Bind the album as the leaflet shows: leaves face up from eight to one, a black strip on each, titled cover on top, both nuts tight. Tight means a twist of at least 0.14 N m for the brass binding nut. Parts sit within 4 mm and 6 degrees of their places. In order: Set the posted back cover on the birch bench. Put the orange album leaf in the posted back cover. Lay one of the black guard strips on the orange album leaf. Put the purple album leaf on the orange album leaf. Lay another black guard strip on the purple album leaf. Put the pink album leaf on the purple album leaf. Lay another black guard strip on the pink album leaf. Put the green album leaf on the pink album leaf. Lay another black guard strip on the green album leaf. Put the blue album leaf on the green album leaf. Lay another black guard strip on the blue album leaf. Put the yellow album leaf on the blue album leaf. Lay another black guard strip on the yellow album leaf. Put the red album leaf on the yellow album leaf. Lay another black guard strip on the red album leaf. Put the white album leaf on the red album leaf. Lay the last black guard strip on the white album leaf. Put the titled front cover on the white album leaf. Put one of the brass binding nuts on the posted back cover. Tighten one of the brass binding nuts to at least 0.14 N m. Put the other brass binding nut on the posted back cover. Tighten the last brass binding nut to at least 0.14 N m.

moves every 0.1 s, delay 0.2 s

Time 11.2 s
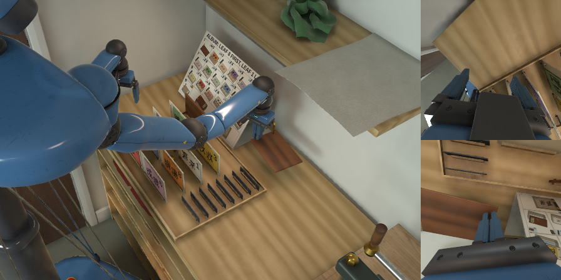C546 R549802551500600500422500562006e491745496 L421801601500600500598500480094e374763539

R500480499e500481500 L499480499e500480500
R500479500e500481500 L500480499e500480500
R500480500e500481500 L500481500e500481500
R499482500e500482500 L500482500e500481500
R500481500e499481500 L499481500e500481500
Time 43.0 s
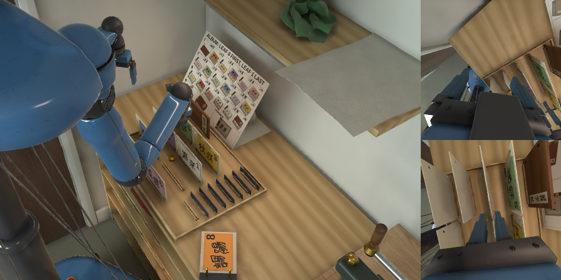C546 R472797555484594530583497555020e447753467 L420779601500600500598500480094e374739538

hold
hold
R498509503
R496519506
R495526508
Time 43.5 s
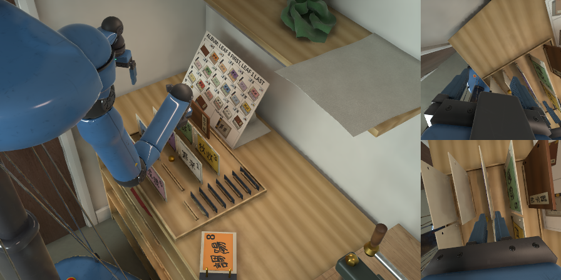C546 R472798556484594530583497555020e447753467 L420779601500600500598500480094e374739538

R495529508500501500500
R495527507
R496521506
R498512504
R499503501
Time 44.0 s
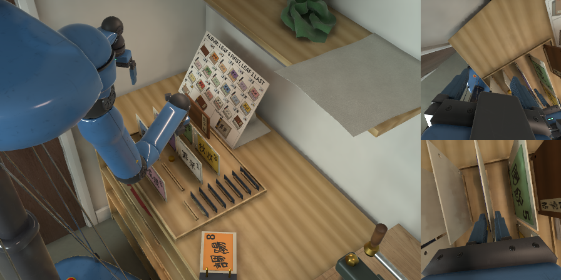C546 R470812560484594530584497554020e448752469 L420779601500600500598500480094e374739538

hold
hold
R500500500500500500480
hold
hold
hold
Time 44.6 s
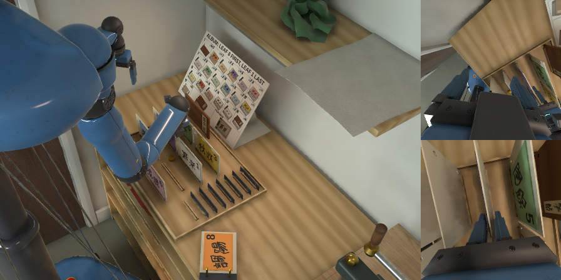C546 R469814561484594530584497554020e448752470 L420779601500600500598500480094e374739538

hold
hold
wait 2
R500492500
R501483500500500499500
R502469500501498498500
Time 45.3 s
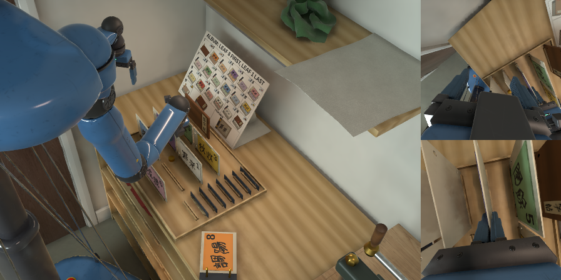C546 R469814561484594530584497555009e448752470 L420779601500600500598500480094e374739538

R504457499501496495500
R508450492500490489500
R512449484500484483500
R514454473498482480500
R515461463495481479500
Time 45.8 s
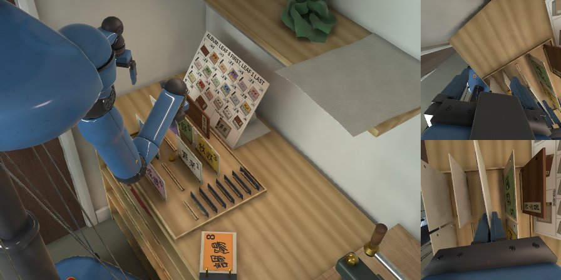C546 R472793559493595530576486564009e447752469 L420779601500600500598500480094e374739538

R516468456493481479500
R519475451492483479500
R523484448489484479500
R526491447485486479500
R527496448483487480500
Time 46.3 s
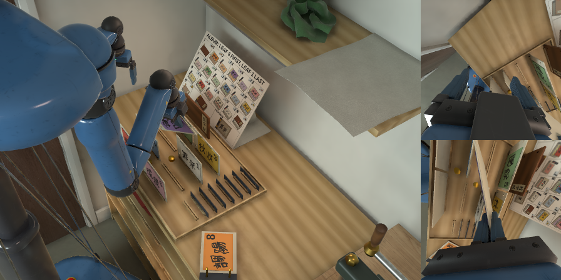C546 R482774536522595522540471587009e443755459 L420779601500600500598500480094e374739538

R527498450481488482500
R526501452479490483500
R525505454477491484500
R522508457476491485500
R519511459475491486500
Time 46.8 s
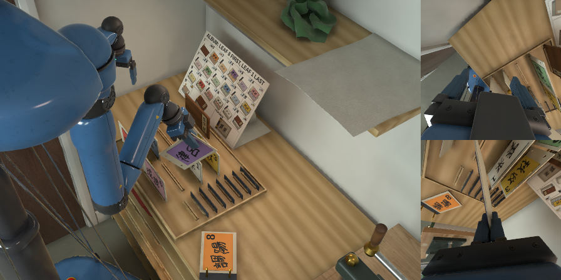C546 R496773508551586498512495599009e437756444 L420779601500600500598500480094e374739538

R517515461474492488500
R514518463474492489500
R512520465474492489500
R511520466474492490500
R510521468474491491500
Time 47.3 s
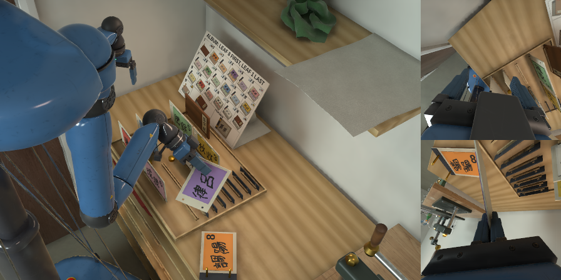C546 R505781487571564472500541591009e431754433 L420779601500600500598500480094e374739538

R508522470473491491500
R506522472473491492500
R505522474474491493500
R504522477474491493500
R503523481474491493500
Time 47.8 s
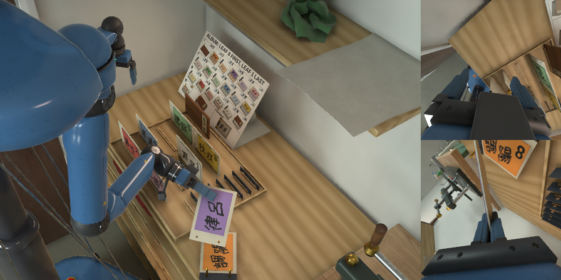C546 R510792470585533460497580560009e428752424 L420779601500600500598500480094e374739538

R503523486476493495500
R503523491480495497500
R502520496488497498500
R501515499495499499500
R500508500
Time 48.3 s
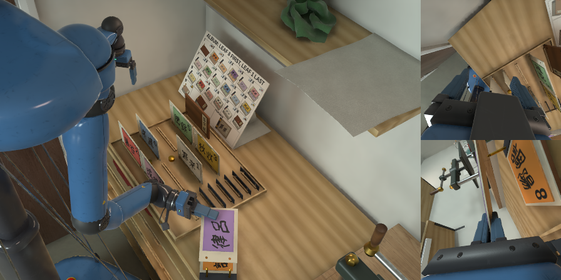C546 R512805462593507463501598520009e427753427 L420779601500600500598500480094e374739538

hold
hold
hold
hold
hold
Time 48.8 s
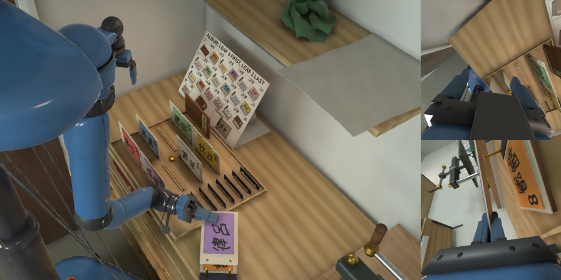C546 R512808462593506463501598518009e429753430 L420779601500600500598500480094e374739538

R500500494
R499499488
R499500487
R499502490
R500502494
R500502498
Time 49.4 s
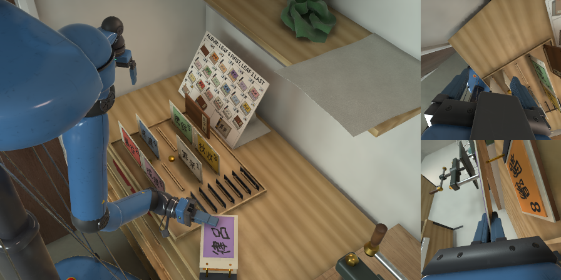C546 R512808458593506463501598518009e426753428 L420779601500600500598500480094e374739538

R500502499
R500502500
R500502500
R500502501
R500503500
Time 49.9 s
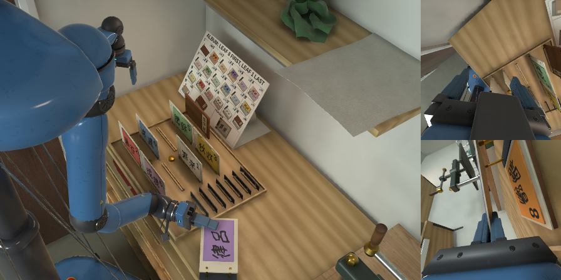C546 R512810457593506463501598518009e426753428 L420779601500600500598500480094e374739538

R500503500
R500502500
hold
hold
hold
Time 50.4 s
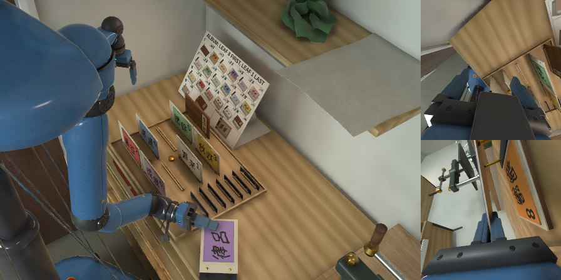C546 R512811457593506463501598518009e427753429 L420779601500600500598500480094e374739538

R500505499503500500500
R499510498506500500500
R499512498507500500500
R500511498506500500500
R500506499504500500500
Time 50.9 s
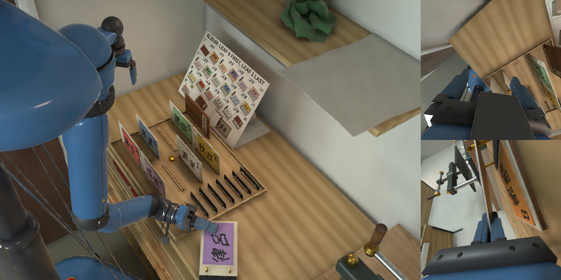C546 R512814456593508464501597524009e427753429 L420779601500600500598500480094e374739538

hold
R500500500
hold
R500500500500500500510
R500500500500500500505
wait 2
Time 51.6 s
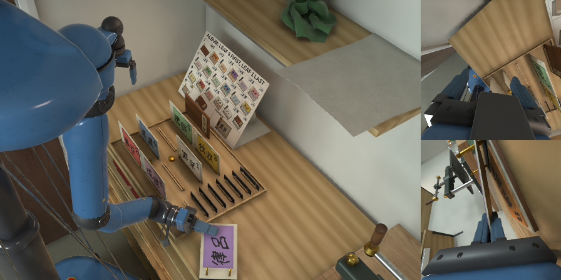C546 R512817456593510464501596528009e427753430 L420779601500600500598500480094e374739538

hold
hold
R498499500
R491499503
R481498507
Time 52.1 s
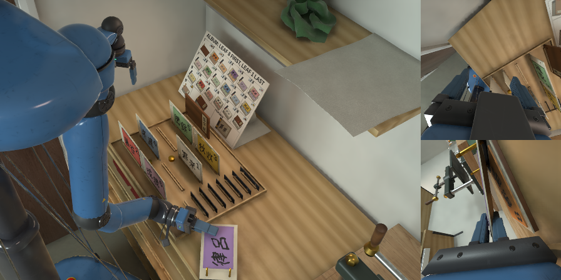C546 R512817456593510464501596528014e427753430 L420779601500600500598500480094e374739538

R471496511501500500500
R465495513
R462494512506504502500
R462493508514509506500
R468493504519512508500
